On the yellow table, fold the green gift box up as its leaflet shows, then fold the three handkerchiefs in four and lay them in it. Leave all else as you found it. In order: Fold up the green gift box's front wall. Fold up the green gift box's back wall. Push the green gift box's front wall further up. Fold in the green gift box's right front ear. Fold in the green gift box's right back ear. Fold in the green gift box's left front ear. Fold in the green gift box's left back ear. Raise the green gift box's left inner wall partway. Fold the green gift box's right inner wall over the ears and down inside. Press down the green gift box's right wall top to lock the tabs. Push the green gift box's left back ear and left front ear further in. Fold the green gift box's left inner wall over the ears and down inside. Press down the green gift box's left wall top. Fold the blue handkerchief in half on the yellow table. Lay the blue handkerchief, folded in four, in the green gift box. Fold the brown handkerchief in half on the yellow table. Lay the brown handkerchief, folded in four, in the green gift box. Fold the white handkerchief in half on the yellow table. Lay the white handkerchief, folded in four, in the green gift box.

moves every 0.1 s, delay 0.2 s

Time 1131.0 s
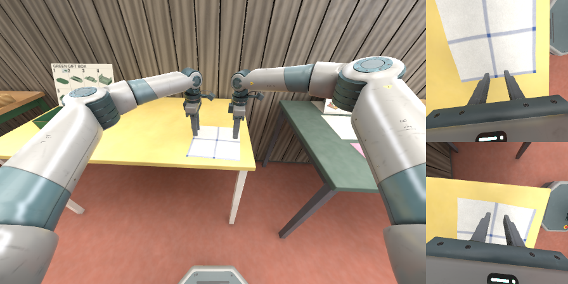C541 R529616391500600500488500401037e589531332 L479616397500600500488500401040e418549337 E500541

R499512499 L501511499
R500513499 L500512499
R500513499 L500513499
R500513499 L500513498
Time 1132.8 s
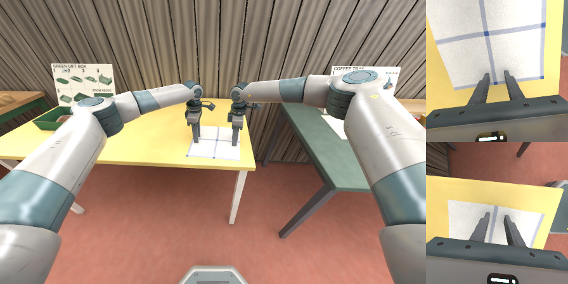C541 R529627391500600500488500401039e589538333 L479627397500600500488500401040e418555337 E500541

hold
R500504499500500500495 L500503499500501499494
hold
R500503499
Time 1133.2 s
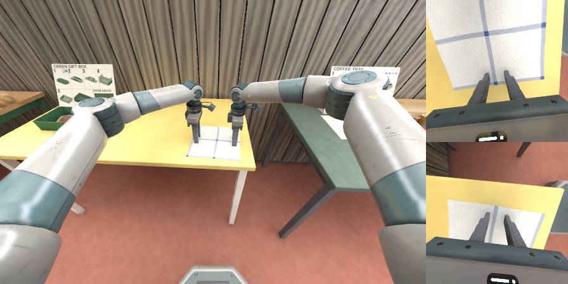C541 R529627391500600500488500401036e588538334 L479627397500600500488500401034e419556337 E500541

L499503499500500500500
R500503499500500500494 L499503499500500500495
hold
L500502499
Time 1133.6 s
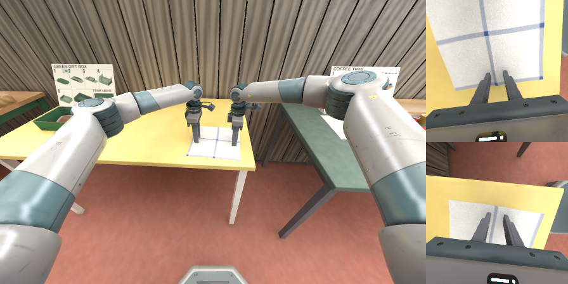C541 R529627391500600500488500401029e588538334 L479627397500600500487500401029e418556337 E500541

hold
R500503499500500500495 L500502499500500500494
hold
hold
hold
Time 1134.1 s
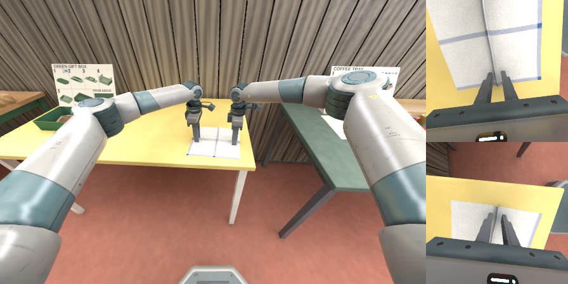C541 R529627391500600500488500401024e588538334 L479627397500600500487500401023e418556337 E500541

R500502499500500500494 L499502499500500500495
hold
R500503499
hold
R500503499500500500495 L499503499500500500494
hold
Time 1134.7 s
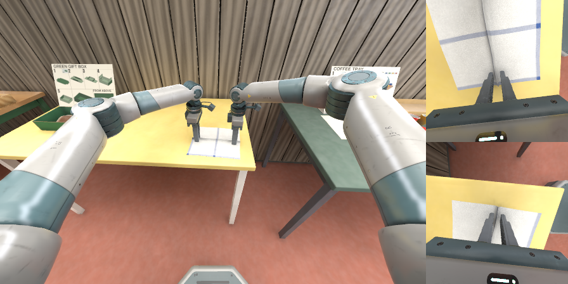C541 R529627391500600500488500401018e588538334 L479627397500600500487500401018e418556337 E500541

L500502499
hold
R500503498500500500496 L500503499500500500496
hold
R500503499500500500497
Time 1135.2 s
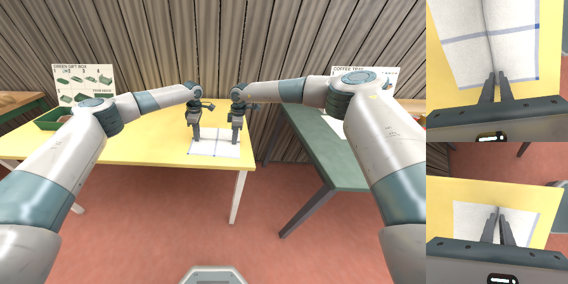C541 R529627391500600500488500401009e588538334 L479627397500600500487500401008e418556337 E500541

L499502499
L499502499500500500495
hold
hold
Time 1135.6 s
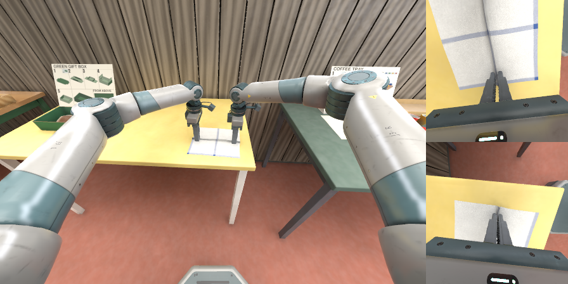C541 R529627391500600500488500401003e588538334 L479627397500600500487500401002e418556337 E500541

L500503499
hold
hold
L500502499
hold
hold
L499503499
hold
hold
hold
L500502499
hold
L500503499
hold
hold
L499502499
hold
hold
L500503499
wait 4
L499502499
hold
hold
L500503499
hold
hold
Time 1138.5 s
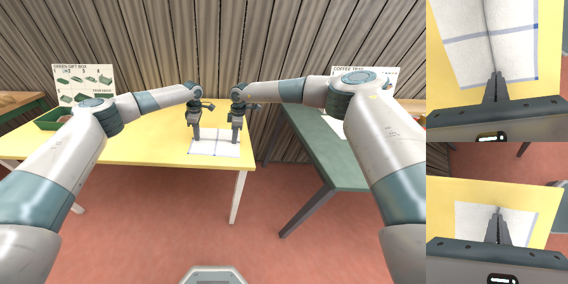C541 R529627391500600500488500401003e588538334 L479627397500600500487500401002e418556337 E500541

hold
hold
hold
L499502499
hold
hold
L500503499
hold
hold
hold
hold
L499502499
hold
hold
L500503499
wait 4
L499502499
hold
hold
R500501499 L500500499
R500499498 L500497499
R501495498500500500495 L500494499
R501492498 L499490499
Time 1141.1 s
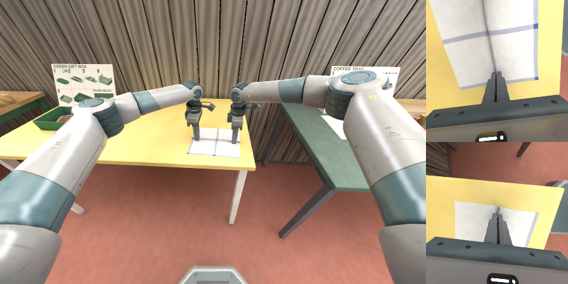C541 R529627391500600500488500401003e588538334 L479627397500600500488500401002e418556337 E500541

R500488499 L499488499
R500486499 L499487499
R500487499 L500488499
R500488499 L500488499
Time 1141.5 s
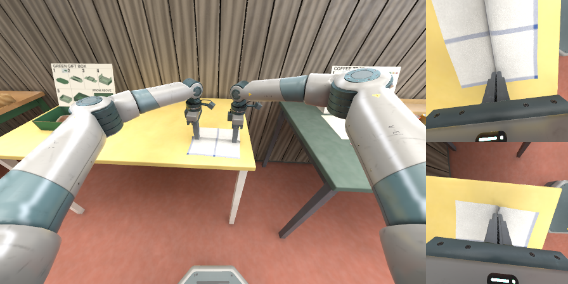C541 R529624391500600500488500401002e589536333 L479624397500600500487500401002e418554337 E500541

R500489499 L500489499
R500491499 L499490499
R500493499 L499493499
hold
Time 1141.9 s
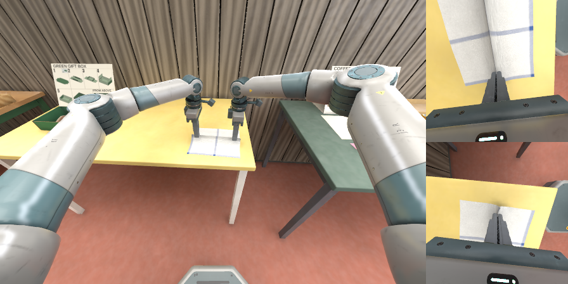C541 R529621391500600500488500401002e589534333 L479621397500600500487500401002e418553337 E500541

hold
hold
R501497500 L500496500
R501494501 L500494501
R501491502 L500491502
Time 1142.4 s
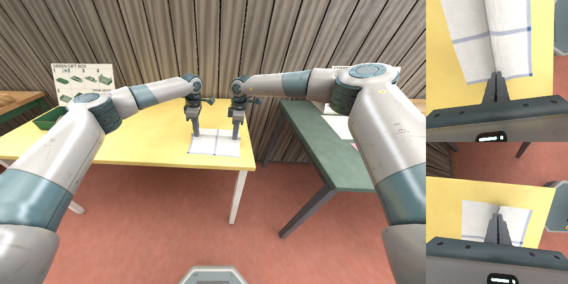C541 R529620391500600500488500401002e589534333 L479620397500600500487500401002e418552337 E500541

R501490502 L500490502
R501489502500500500500 L500489502
R501488503 L500488503
R501486503 L500487503
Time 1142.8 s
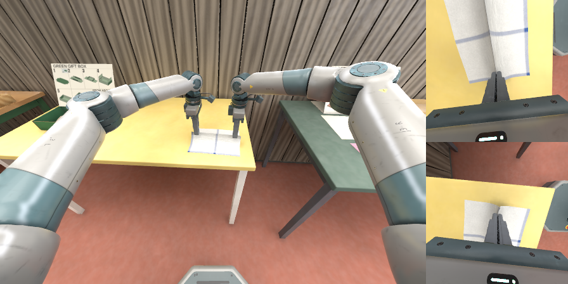C541 R529618392500600500488500401002e589533333 L479617398500600500487500401002e419551337 E500541

R501485503 L500486503
R501485503 L500485503500499500500
R500485503 L500484503
R500484503 L500484503
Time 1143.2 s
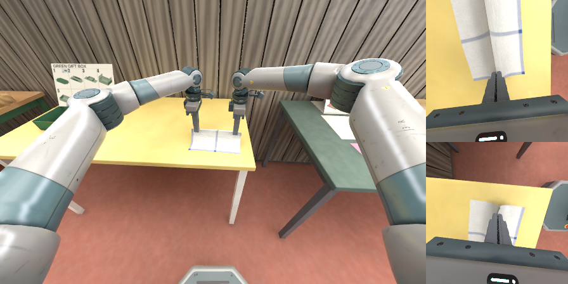C541 R529613393500600500488500401002e588531332 L479613399500600500488500401002e420549337 E500541

R501484503 L500484502
R501483502 L501484502
R501483501500499500500 L501483502
R500483501 L500483501
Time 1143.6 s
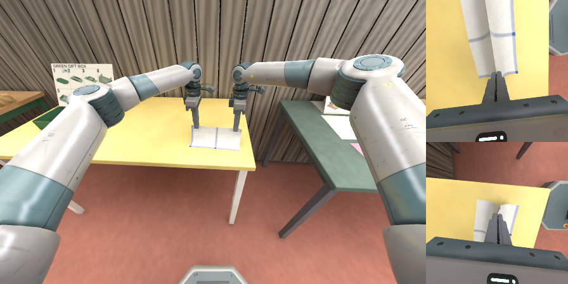C541 R529608394500600500487500401002e587529332 L480608400500600500488500401002e422546337 E500541

R500484501 L500483501e508489500
R500485501 L500484501
R500485500 L500485501
R500485500 L500485500
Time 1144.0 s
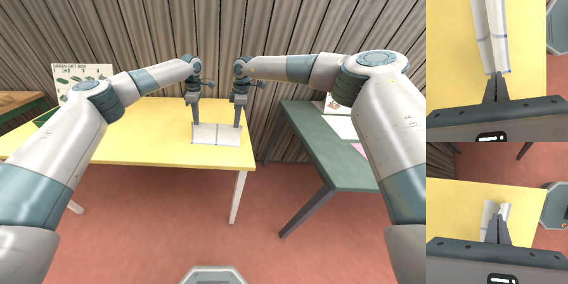C541 R529603395500600500488500401002e587527332 L480603401500600500488500401002e424543337 E500541

R500485500 L500485500
R500486500 L500486499
R500487500 L500488499
R500489500 L500489499
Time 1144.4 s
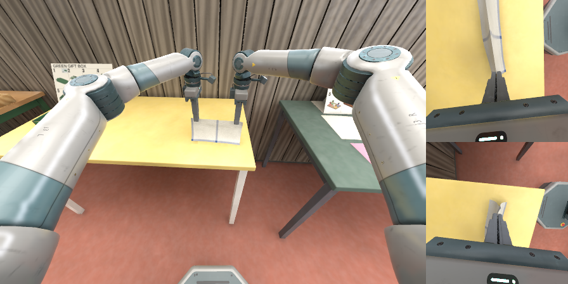C541 R529599395499600500488500401002e586525331 L480599402500600500488500401002e424540337 E500541

R500490499 L500490499
R499493499
hold
hold
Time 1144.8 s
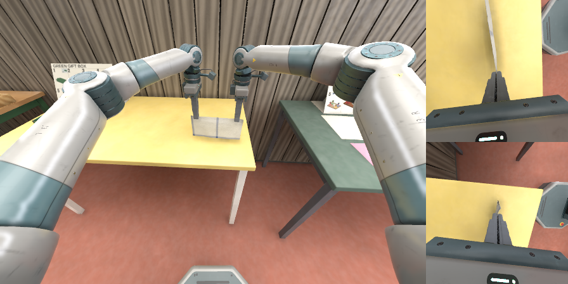C541 R529596396500600500488500401002e586524331 L480596402500600500488500401002e425539337 E500541

hold
hold
hold
hold
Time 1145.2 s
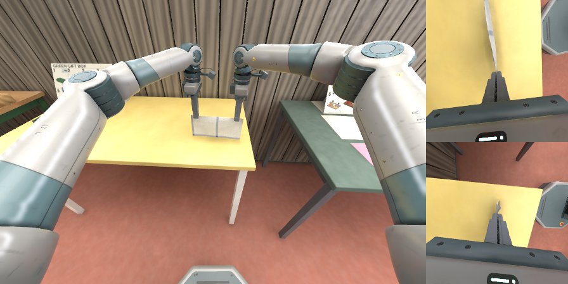C541 R529596396500600500488500401002e585524331 L480595402500600500488500401002e425539337 E500541

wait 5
R500501498501500500500 L500501498501500500500
R500503498503501500500 L500503498503500500500
R500505497504501499500e502498499 L499506497504500500500
R499506497504500499500 L499507497504501500500
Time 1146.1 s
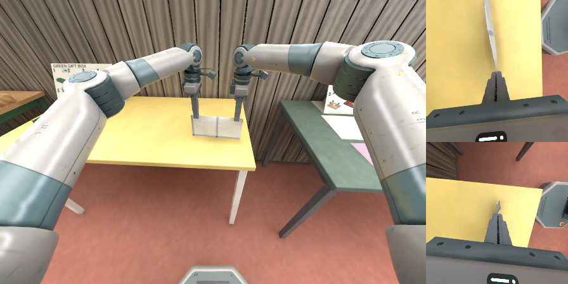C541 R529596395500600500488500401002e586524331 L480596402500600500488500401002e424539337 E500541

R499507496505500499500 L499507496505501500500
R499508496505500500500 L499508496505501499500
R499508495506500500500 L499508494505500499500
R499508494506500499500 L499509493506500499500
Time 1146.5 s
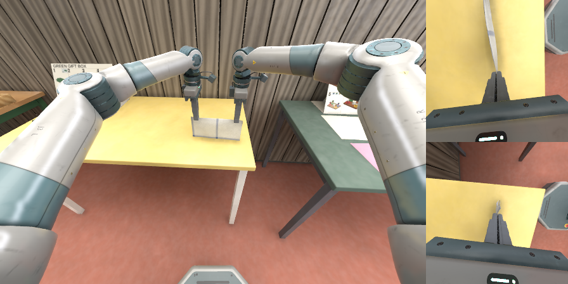C541 R529598395501600505488505401002e588522330 L480598401500600505487505401002e420540336 E500541

R499509492506500499500 L499509492506500499500
R499509491506500499500 L499509491506500499500
R499509490506500500500 L499509490506500499500
R499509489507500500500 L499509489506500499500
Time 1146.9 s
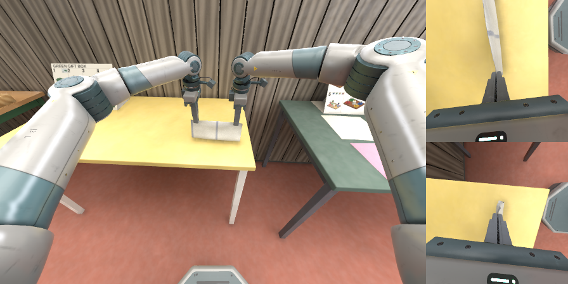C541 R529601393502599512488512401002e591522329 L479601399501599512488512402002e414542335 E500541

R499510488507500499500 L499510488507500499500
R498510487507500499500 L499510487507500499500e483503495
R498510487507500499500 L498510487507500499500e483504495
R499510488507500499500 L498509488507500499500
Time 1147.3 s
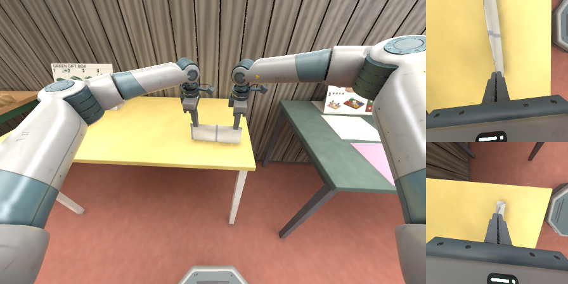C541 R528605390502598519488519403002e594521327 L479605396502598519488519403002e408544333 E500541

R499510488507500499500 L498509488507500499500
R499510488508500499500 L499510489507500499500
R498509488508500499500 L499510489508500499500
R499509488508500499500 L499510488508500499500
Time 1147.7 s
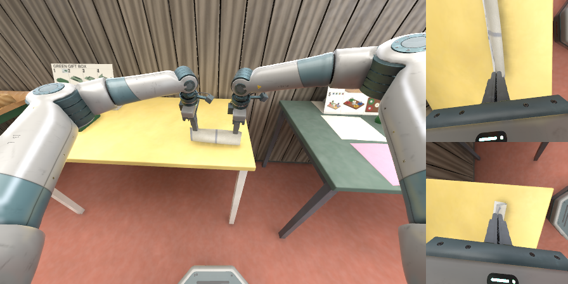C541 R528609387504596527488527405002e596520326 L479608393503596527488527405002e402545332 E500541

R499509489508500499500e500498499 L499510488508500499500
R499509489508500500500 L499509488508500499500
R499509489508500499500 L499509488507500499500
R499509488507500499500 L499509488507500499500
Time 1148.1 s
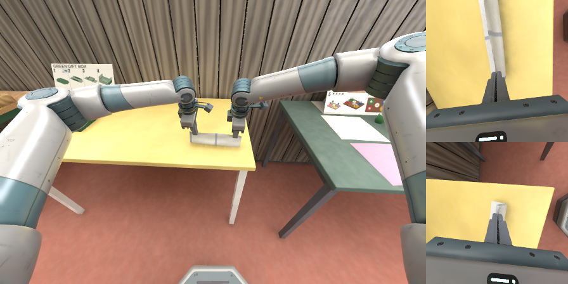C541 R528612383505593536488536407002e597519326 L478612389504593536489536407002e398547330 E500541

R498509487507500499500 L498509488507500499500
R498510487507500499500 L499510487508500499500
R498510487508500499500 L499510487508500499500
R499510487508500499500 L499510487507500499500
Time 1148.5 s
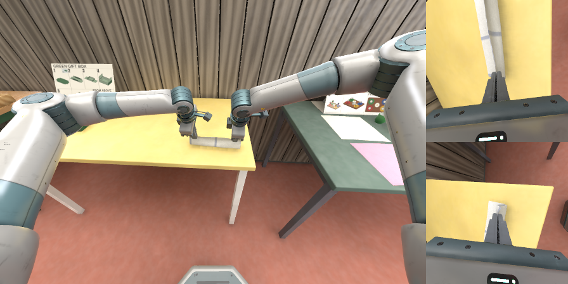C541 R527615380506590543489544411002e597519326 L478615386505590543489543411002e394550329 E500541

R499510487507500499500 L499509487507500499500
R499510487507500500500e495506504 L499509487507500499500
R498509487507500500500 L499509487507500499500
R498508487507500499500 L498509487507500499500e495507498
